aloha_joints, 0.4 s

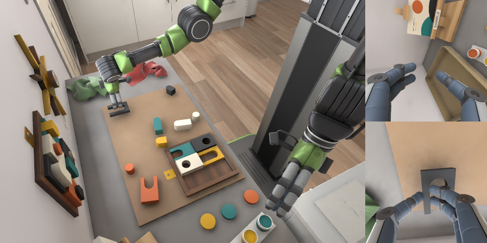R joints 2 35 44 -39 -78 -84, 672 -306 832, 5 3 -100, 0 100 3, 8, tips 0 -13 145, 12 13 146, -12 12 147. L joints 25 -10 140 0 -111 0, 460 396 1083, 78 36 -51, -46 -21 -86, 36, tips 0 27 145, 12 -26 147, -12 -26 147. Torso joints 697. Base. Camera 700 478 1542, -27 -60 -76, -91 42 -1
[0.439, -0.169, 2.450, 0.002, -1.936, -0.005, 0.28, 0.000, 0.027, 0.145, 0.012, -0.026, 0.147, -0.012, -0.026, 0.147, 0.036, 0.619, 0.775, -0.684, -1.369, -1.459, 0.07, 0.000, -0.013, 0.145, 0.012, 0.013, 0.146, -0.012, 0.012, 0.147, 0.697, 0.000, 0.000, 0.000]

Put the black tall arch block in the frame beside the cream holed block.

[0.438, -0.169, 2.449, 0.002, -1.935, -0.004, 0.29, 0.000, 0.027, 0.145, 0.012, -0.026, 0.146, -0.012, -0.026, 0.146, -0.105, 0.407, 1.279, -0.547, -1.811, -0.913, 0.00, 0.000, -0.004, 0.141, 0.012, 0.007, 0.144, -0.012, 0.002, 0.143, 0.697, 0.000, 0.000, 0.000]
